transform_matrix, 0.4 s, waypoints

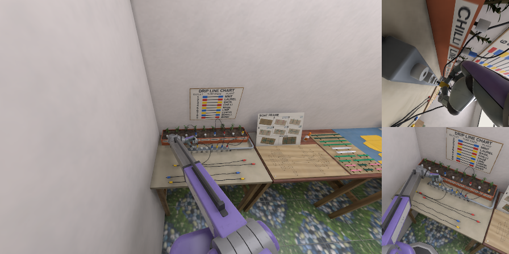R 723 -70 76, -61 -69 -38, 76 -64 -6, 0, tips 18 37 103, 19 60 106, 7 32 69, -8 28 63, -17 31 55. Base. Camera 39 152 893, 74 -17 -65, -23 -97 0
matrix: 0.206 0.762 -0.613 0.723 0.328 -0.644 -0.691 -0.070 -0.922 -0.059 -0.383 0.076; gripper: 0.000; thumb: 0.018 0.037 0.103; index: 0.019 0.060 0.106; middle: 0.007 0.032 0.069; ring: -0.008 0.028 0.063; little: -0.017 0.031 0.055
base: 0.000 0.000 0.000

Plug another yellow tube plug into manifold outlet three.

matrix: 0.172 0.761 -0.626 0.723 0.259 -0.648 -0.716 -0.065 -0.950 -0.039 -0.309 0.068; thumb: 0.019 0.048 0.094; index: 0.021 0.049 0.100; middle: 0.007 0.033 0.070; ring: -0.008 0.029 0.063; little: -0.016 0.031 0.057
